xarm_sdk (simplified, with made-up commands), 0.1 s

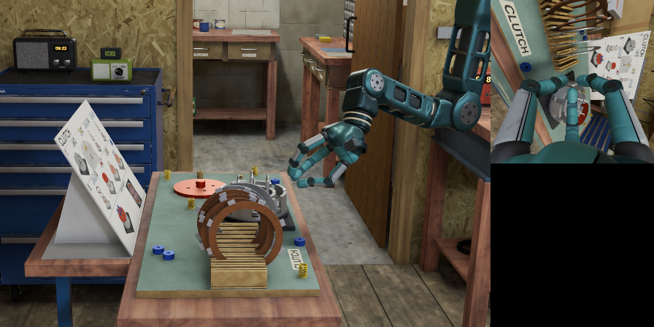R 487 210 161, 78 15 -60, 56 -58 59, 16, tips 0 -17 152, 15 9 151, -13 8 152. Base. Camera 581 1654 597, 1 -96 -27, -100 -2 2
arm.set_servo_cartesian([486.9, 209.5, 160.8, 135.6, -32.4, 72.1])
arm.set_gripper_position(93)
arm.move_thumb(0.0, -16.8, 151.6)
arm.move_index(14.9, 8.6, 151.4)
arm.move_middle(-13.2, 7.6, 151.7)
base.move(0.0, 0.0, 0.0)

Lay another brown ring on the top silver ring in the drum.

arm.set_servo_cartesian([490.1, 270.0, 171.6, 146.6, -41.2, 52.3])
arm.set_gripper_position(47)
arm.move_thumb(0.0, -11.4, 149.1)
arm.move_index(8.2, 4.7, 148.1)
arm.move_middle(-7.0, 4.2, 148.4)
base.move(-0.1, 0.0, 0.0)
